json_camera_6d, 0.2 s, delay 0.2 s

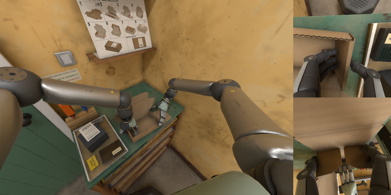R 51 152 729, -56 82 11, 56 47 -68, 126, tips 0 -73 145, 23 62 148, 0 76 144, -23 82 141. L -114 224 641, -4 71 70, -83 37 -42, 24, tips 0 21 142, 23 -21 145, 0 -21 145, -23 -21 145. Base. Head -16 41. Camera 1467, 0 -75 -66
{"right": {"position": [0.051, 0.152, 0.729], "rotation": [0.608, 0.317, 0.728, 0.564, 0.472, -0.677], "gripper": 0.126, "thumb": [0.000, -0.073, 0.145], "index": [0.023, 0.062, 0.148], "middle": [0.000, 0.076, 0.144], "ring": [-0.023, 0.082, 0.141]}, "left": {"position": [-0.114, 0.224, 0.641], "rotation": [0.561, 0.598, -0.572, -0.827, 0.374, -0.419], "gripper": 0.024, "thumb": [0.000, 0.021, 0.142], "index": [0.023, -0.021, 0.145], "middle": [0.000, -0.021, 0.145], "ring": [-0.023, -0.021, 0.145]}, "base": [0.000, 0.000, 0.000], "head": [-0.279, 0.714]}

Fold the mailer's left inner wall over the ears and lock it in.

{"right": {"position": [0.050, 0.152, 0.729], "rotation": [0.604, 0.314, 0.733, 0.565, 0.479, -0.671], "gripper": 0.117, "thumb": [0.000, -0.064, 0.148], "index": [0.023, 0.060, 0.149], "middle": [0.000, 0.064, 0.148], "ring": [-0.023, 0.078, 0.143]}, "left": {"position": [-0.116, 0.228, 0.642], "rotation": [0.559, 0.599, -0.573, -0.828, 0.369, -0.422], "gripper": 0.000, "thumb": [0.000, 0.002, 0.137], "index": [0.023, -0.011, 0.143], "middle": [0.000, -0.011, 0.143], "ring": [-0.023, -0.012, 0.143]}, "base": [0.000, 0.000, 0.000], "head": [-0.279, 0.715]}
